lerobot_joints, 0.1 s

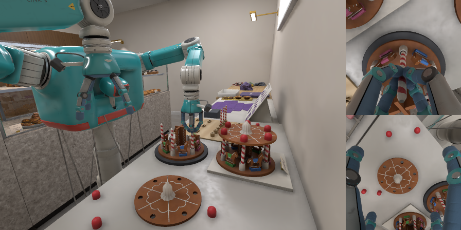R joints 78 71 -51 129 107 -100 -13, 334 -246 1136, 0 0 -100, 0 100 0, 126, tips 0 -73 123, 72 0 123, 0 72 123, -72 0 123. L joints 99 32 -99 93 -78 67 2, 437 66 981, -1 2 -100, 27 -96 -2, 4, tips 0 7 122, 8 0 123, 0 -11 123, -9 0 123. Torso joints 516. Base. Camera 671 -536 1224, -45 85 -27, 89 45 -5
{"right_j1.pos": 77.7, "right_j2.pos": 71.3, "right_j3.pos": -51.4, "right_j4.pos": 129.3, "right_j5.pos": 106.7, "right_j6.pos": -99.9, "right_j7.pos": -12.8, "right_grip.pos": 100, "right_thumb_x.pos": 0.0, "right_thumb_y.pos": -72.6, "right_thumb_z.pos": 123.2, "right_index_x.pos": 72.4, "right_index_y.pos": 0.0, "right_index_z.pos": 123.3, "right_middle_x.pos": 0.0, "right_middle_y.pos": 72.4, "right_middle_z.pos": 123.3, "right_ring_x.pos": -72.4, "right_ring_y.pos": 0.0, "right_ring_z.pos": 123.3, "left_j1.pos": 98.6, "left_j2.pos": 31.9, "left_j3.pos": -99.1, "left_j4.pos": 93.4, "left_j5.pos": -78.4, "left_j6.pos": 67.1, "left_j7.pos": 2.1, "left_grip.pos": 3, "left_thumb_x.pos": 0.0, "left_thumb_y.pos": 7.0, "left_thumb_z.pos": 122.1, "left_index_x.pos": 8.4, "left_index_y.pos": 0.0, "left_index_z.pos": 122.7, "left_middle_x.pos": 0.0, "left_middle_y.pos": -10.6, "left_middle_z.pos": 122.7, "left_ring_x.pos": -8.8, "left_ring_y.pos": 0.0, "left_ring_z.pos": 122.5, "t1.pos": 515.8, "forward.pos": 0.0, "left.pos": 0.0, "turn_left.pos": 0.0}

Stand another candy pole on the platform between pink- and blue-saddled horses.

{"right_j1.pos": 77.7, "right_j2.pos": 71.3, "right_j3.pos": -51.4, "right_j4.pos": 129.3, "right_j5.pos": 106.7, "right_j6.pos": -99.9, "right_j7.pos": -12.8, "right_grip.pos": 100, "right_thumb_x.pos": 0.0, "right_thumb_y.pos": -72.5, "right_thumb_z.pos": 123.2, "right_index_x.pos": 72.3, "right_index_y.pos": 0.0, "right_index_z.pos": 123.3, "right_middle_x.pos": 0.0, "right_middle_y.pos": 72.3, "right_middle_z.pos": 123.3, "right_ring_x.pos": -72.3, "right_ring_y.pos": 0.0, "right_ring_z.pos": 123.3, "left_j1.pos": 98.1, "left_j2.pos": 31.7, "left_j3.pos": -99.5, "left_j4.pos": 93.2, "left_j5.pos": -78.9, "left_j6.pos": 66.6, "left_j7.pos": 2.2, "left_grip.pos": 0, "left_thumb_x.pos": 0.0, "left_thumb_y.pos": -3.0, "left_thumb_z.pos": 116.1, "left_index_x.pos": -10.5, "left_index_y.pos": -1.0, "left_index_z.pos": 109.9, "left_middle_x.pos": 0.0, "left_middle_y.pos": 9.4, "left_middle_z.pos": 109.7, "left_ring_x.pos": 9.3, "left_ring_y.pos": -1.0, "left_ring_z.pos": 110.5, "t1.pos": 515.9, "forward.pos": 0.2, "left.pos": 0.0, "turn_left.pos": 0.0}
